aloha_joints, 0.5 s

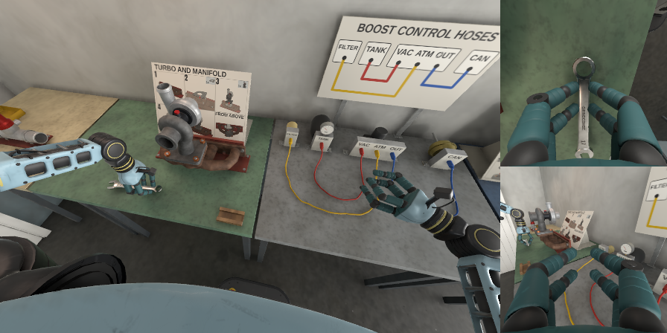R joints -22 34 18 109 122 -59 6, 444 -255 202, 58 82 -5, 82 -58 0, 18, tips 19 -17 132, 19 17 131, -19 17 131, -19 -17 131. L joints 72 85 -102 98 85 -60 18, 380 457 33, 0 -3 -100, -100 -6 0, 10, tips 18 13 131, 19 -13 131, -19 -13 130, -19 14 130. Torso joints 802. Base. Head 11 54. Camera 124 15 633, 57 12 -81, 20 -98 0
[1.252, 1.478, -1.784, 1.715, 1.489, -1.042, 0.316, 0.09, 0.018, 0.013, 0.131, 0.019, -0.013, 0.131, -0.019, -0.013, 0.130, -0.019, 0.014, 0.130, -0.378, 0.594, 0.321, 1.895, 2.132, -1.032, 0.111, 0.16, 0.019, -0.017, 0.132, 0.019, 0.017, 0.131, -0.019, 0.017, 0.131, -0.019, -0.017, 0.131, 0.802, 0.000, 0.000, 0.000, 0.200, 0.943]

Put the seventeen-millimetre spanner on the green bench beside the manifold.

[1.220, 1.447, -1.798, 1.680, 1.487, -0.995, 0.317, 0.00, 0.019, 0.000, 0.125, 0.019, 0.009, 0.120, -0.018, 0.012, 0.116, -0.018, -0.011, 0.117, -0.379, 0.594, 0.322, 1.895, 2.133, -1.032, 0.110, 0.16, 0.019, -0.017, 0.132, 0.019, 0.017, 0.131, -0.019, 0.017, 0.131, -0.019, -0.017, 0.131, 0.802, 0.000, 0.000, 0.000, 0.200, 0.943]
